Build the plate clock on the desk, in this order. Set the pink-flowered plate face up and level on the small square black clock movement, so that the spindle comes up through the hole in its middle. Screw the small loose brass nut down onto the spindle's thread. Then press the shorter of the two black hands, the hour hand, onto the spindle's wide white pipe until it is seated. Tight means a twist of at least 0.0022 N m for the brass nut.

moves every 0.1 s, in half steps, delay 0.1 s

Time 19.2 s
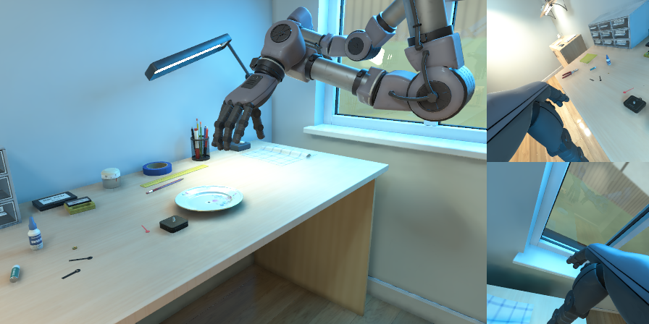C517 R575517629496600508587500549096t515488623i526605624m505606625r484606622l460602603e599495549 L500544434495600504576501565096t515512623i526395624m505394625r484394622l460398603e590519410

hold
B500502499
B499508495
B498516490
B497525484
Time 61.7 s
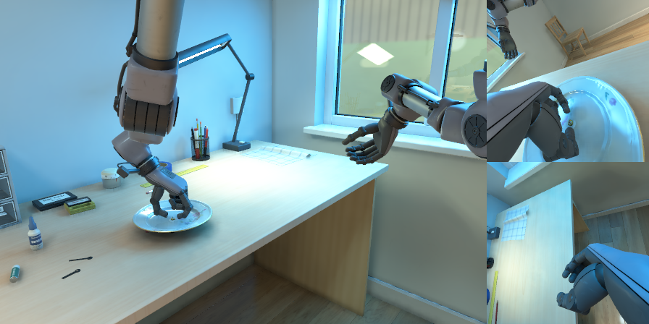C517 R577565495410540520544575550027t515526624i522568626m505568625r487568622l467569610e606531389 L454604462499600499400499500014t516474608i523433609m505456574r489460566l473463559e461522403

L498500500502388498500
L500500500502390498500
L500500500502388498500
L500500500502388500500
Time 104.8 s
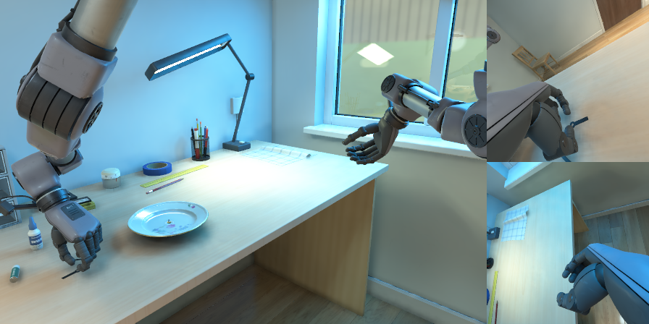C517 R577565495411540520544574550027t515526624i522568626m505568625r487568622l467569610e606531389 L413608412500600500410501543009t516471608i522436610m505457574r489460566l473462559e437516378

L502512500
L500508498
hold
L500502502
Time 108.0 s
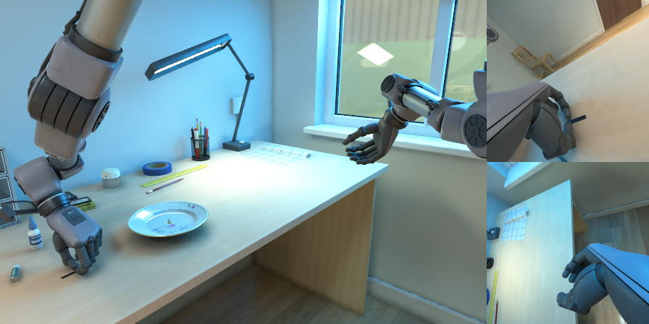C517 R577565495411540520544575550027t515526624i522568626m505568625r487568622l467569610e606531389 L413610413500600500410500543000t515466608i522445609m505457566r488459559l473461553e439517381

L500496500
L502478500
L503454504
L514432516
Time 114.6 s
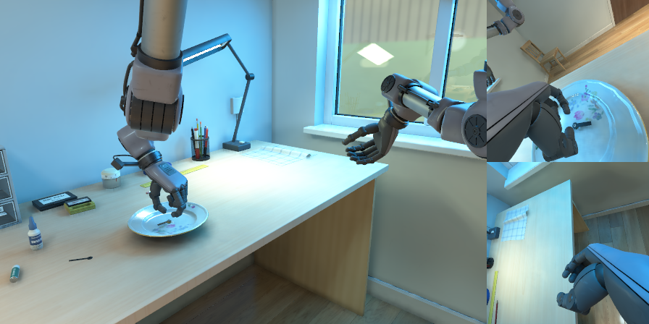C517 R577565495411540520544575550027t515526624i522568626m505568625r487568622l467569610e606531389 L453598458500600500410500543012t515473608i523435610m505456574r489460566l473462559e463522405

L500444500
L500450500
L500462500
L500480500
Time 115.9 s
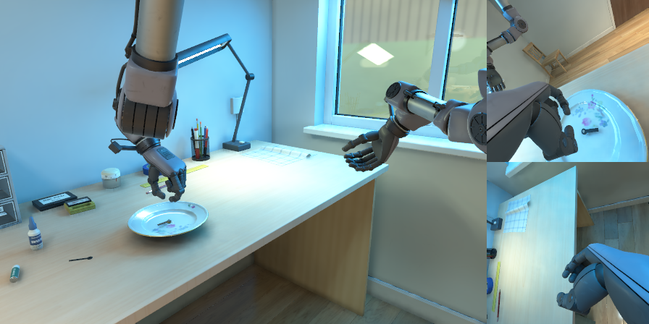C517 R577571495406533510533578553027t515526624i522568626m505568625r487568622l467569610e611530394 L453591459500600500410501543009t515471608i522437609m505456574r489460566l473462559e462523402

R501552504496476516500 L500546502i500499501
R501540504499480512500 L500538502
R502532502499486510500 L500530500
R502524500497488508500 L500524498
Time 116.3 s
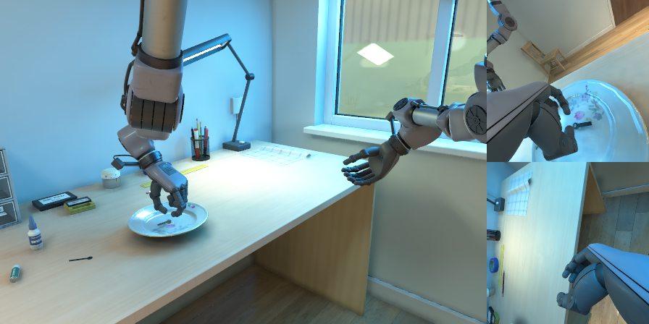C517 R577581495403521493514582555027t515526624i522568626m505568625r487568622l467569610e615528405 L453600459500600499410501543010t515471609i522436610m505456574r489460567l473462559e463521407

R500520500497490506500 L500518500
R500510502 L500508500
hold
hold
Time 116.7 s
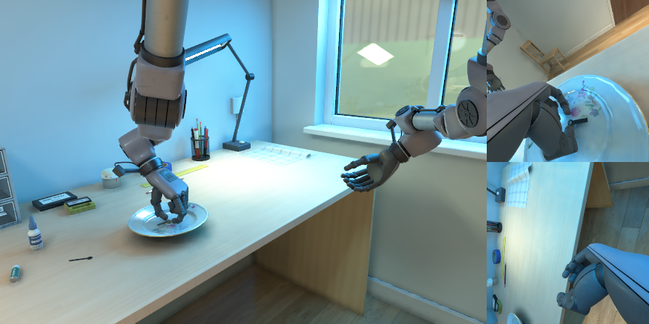C517 R577585495402517486506583555027t515526624i522568626m505568625r487568622l467569610e615526411 L453604459500600500410500543010t515471609i522436610m505456574r489460567l473462559e464520410

hold
hold
Lt500498500i500502500
Lt500495500i500505500
Li500505500
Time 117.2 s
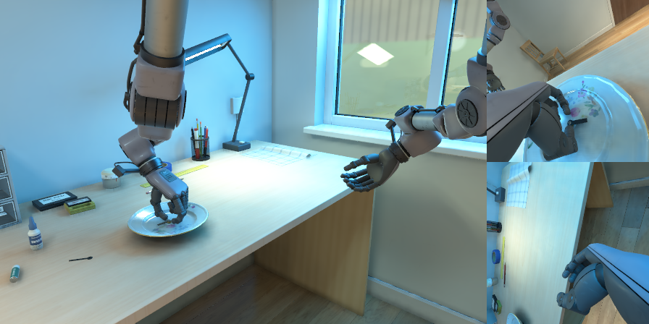C517 R577585495402517486507583555027t515526624i522568626m505568625r487568622l467569610e615526411 L453604458500600500410500543009t516470609i522437610m505456574r489460567l473462559e464520409

Li500505500
Lt500502500i500505500
Lt500503499i499505499
Li499505499
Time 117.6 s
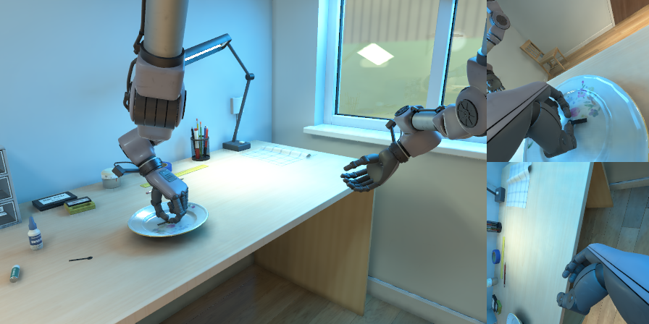C517 R577585495402517486507583555027t515526624i522568626m505568625r487568622l467569610e615526411 L453604458500600500410500543002t515467609i522443610m505456574r489460567l473462559e464520409

Li500505500
Lt500497499i500501499r500500499
Lt501494499i500502498m500500498r500500497l500500498
Lm500500497
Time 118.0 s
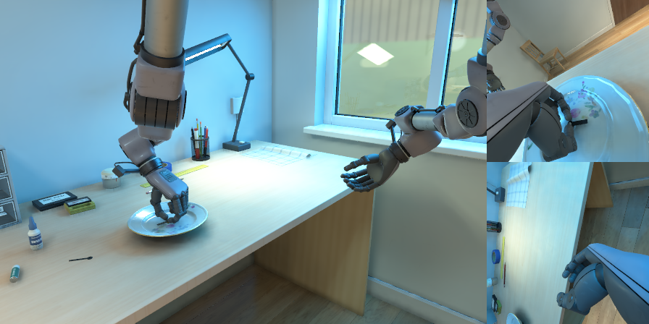C517 R577585495402517486507583555027t515526624i522568626m505568625r487568622l467569610e615526411 L453604458500600500410500543002t515469608i521448610m505456574r489460566l473462559e464520409

Li500502499m500500497r500500497l500500497
Lt500497499i500502499m500500497r500500497
Lt500497499m500500497r500500497l500500498
Li500502500m500500497r500500497l500500498
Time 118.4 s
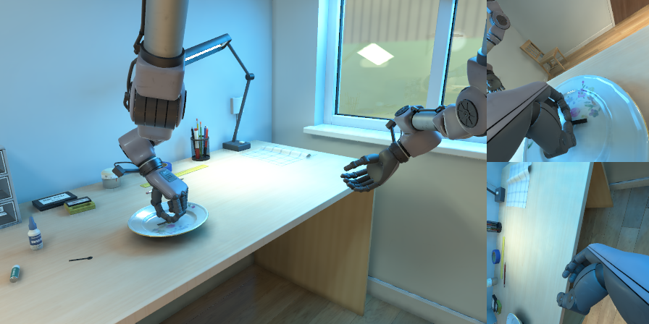C517 R577585495402517486507583555027t515526624i522568626m505568625r487568622l467569610e615526411 L453604458500600500410500543000t516464607i521450608m505456570r489460562l473462556e464520409

Lm500500497r500500497l500500498
Lt500497499m500500497r500499498l500499498
L500502500t500496499i500503499m500500497r500499498
Lr500499499l500499499
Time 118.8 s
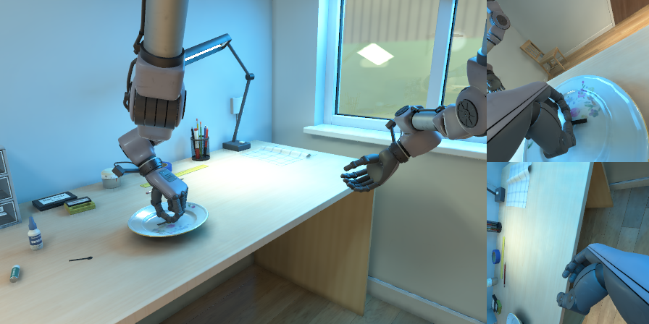C517 R577585495402517486507583555027t515526624i522568626m505568625r487568622l467569610e615526411 L453604458500600500410500543000t516464608i521450608m505456566r489460559l473462554e464520409

Lr500499499l500499499
Lm500499500
Lt500498499
Lt500499500i500501500m500501500
Lt500501500i500499500m500501500r500501500l500501501
hold
Lt500502500i500498500
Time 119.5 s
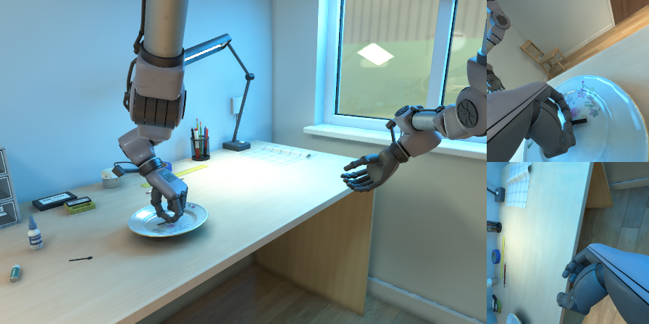C517 R577585495402517486507583555027t515526624i522568626m505568625r487568622l467569610e615526411 L453604458500600500410500543000t516463608i521449609m505456565r488459557l473461553e464520409

hold
Lt500505501i500495501
Lt500509501i501490501m500500503r500500503l500500502
Lt500511502i501490501m500500506r500501505l500501504
L500500500t500507501m500500506r500501506l500501504
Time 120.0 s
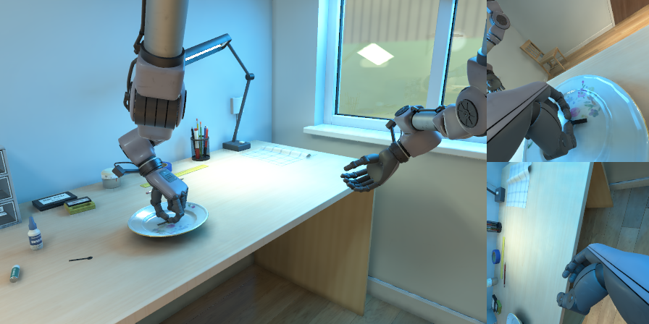C517 R577585495402517486507583555027t515526624i522568626m505568625r487568622l467569610e615526411 L453604458500600500410500543003t516468608i522444609m505456565r488459558l473462554e464520409

Lt499500500m500500506r500500505l500500504
Lt499496500l500500502
Lt500496500r500500502
L500502500m500500501l500500501
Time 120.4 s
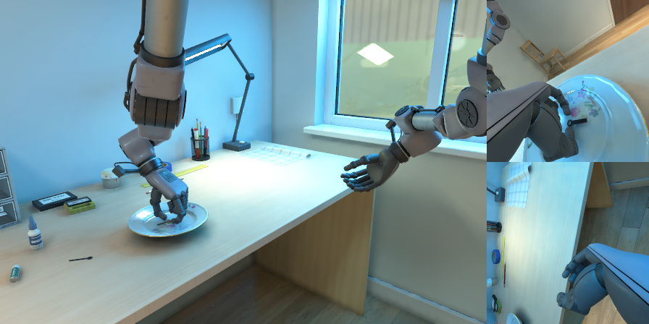C517 R577585495402517486507583555027t515526624i522568626m505568625r487568622l467569610e615526411 L453604458500600500410500543010t515472609i522437610m505457573r489460565l473462559e464520409

hold
L500502500
Lt500501500i500501500
Lt500497500i500504500
Lt500496500i500505500
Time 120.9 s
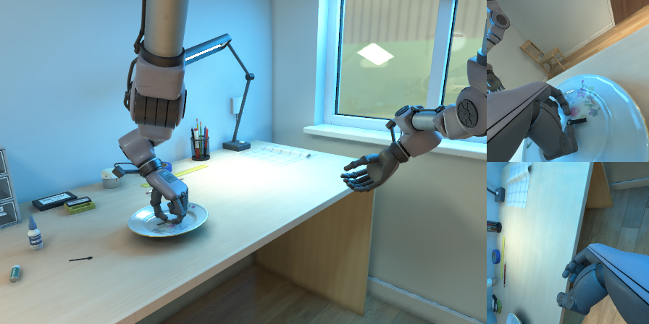C517 R577585495402517486507583555027t515526624i522568626m505568625r487568622l467569610e615526411 L453605458500600500410500543008t516470609i522438610m505457574r489460566l473462560e464520410

Lt500495500i500505500
Li500505500
Lt500502500i500505500
Li500505500
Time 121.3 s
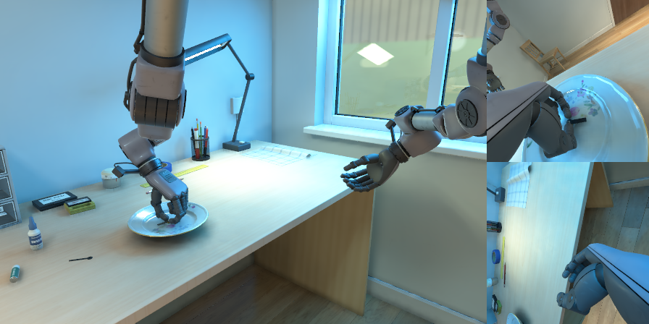C517 R577585495402517486507583555027t515526624i522568626m505568625r487568622l467569610e615526411 L453605459500600500410500543001t516466609i522444610m505457574r489460566l473462560e464520410

Lt500499499i500501499
Lt500496498i500502498m500500498r500500499l500500498
Lm500500497r500500497
Lt500497499i500503499m500500497l500500497
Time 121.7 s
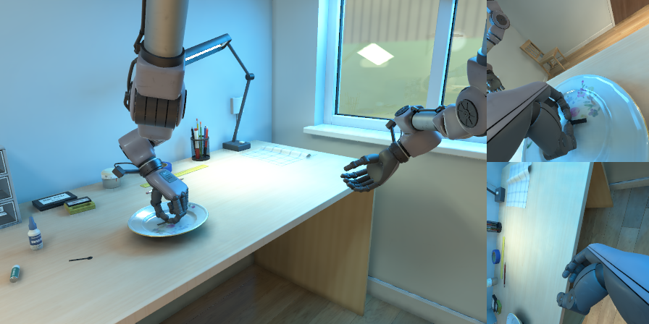C517 R577585495402517486507583555027t515526624i522568626m505568625r487568622l467569610e615526411 L453605458500600500410500543000t515467608i521446609m505457573r489460565l473462559e464520410

Lm500500497r500500497
Lr500499498l500500498
Lm500500498r500499498l500499498
hold
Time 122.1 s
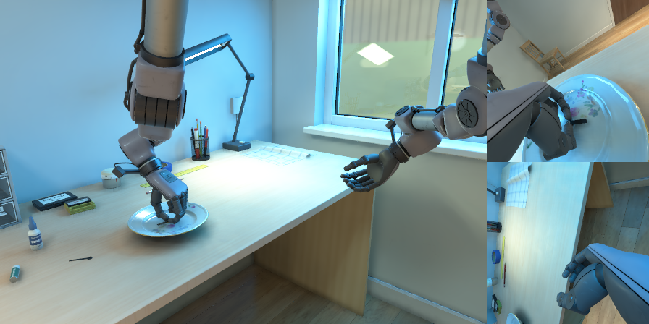C517 R577585495402517486507583555027t515526624i522568626m505568625r487568622l467569610e615526411 L453605458500600500410500543000t515467608i521446610m505457569r489459562l473462556e464520410

hold
hold
L500498502
L500496502
